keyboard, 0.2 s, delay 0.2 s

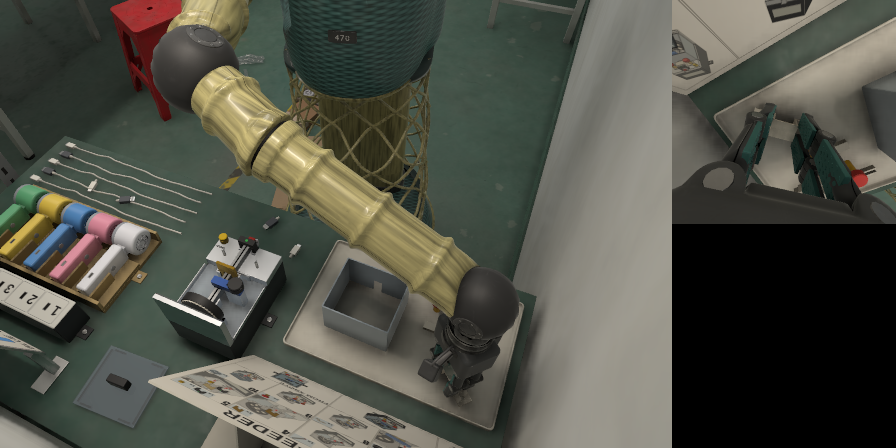R 156 773 289, 0 100 0, -37 0 93, 32. Base. Camera 815, -3 79 61, 100 4 0

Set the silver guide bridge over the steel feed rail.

> a4 r24 w3 x10
